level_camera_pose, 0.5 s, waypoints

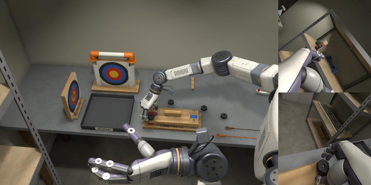R 13 1194 1044, 9 99 -11, -79 0 -62, 48, tips 15 16 125, 23 78 125, 6 79 125, -10 40 66, -22 39 60. L -86 538 388, -81 -9 58, 59 0 81, 96, tips 15 12 123, 21 -106 124, 4 -106 125, -13 -107 122, -28 -104 102. Base. Camera 2091, -3 70 72, 100 4 0
R503798511509599489421500438048t500500500i500500500m500500500r500500500l500500500 L478634347419491558559500581096t500500500i500500500m500500500r500500500l500500500 B500500500

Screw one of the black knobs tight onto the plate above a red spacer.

R503798511506599488409501458029t500510500i500490500m500490501r500500499 L478635347
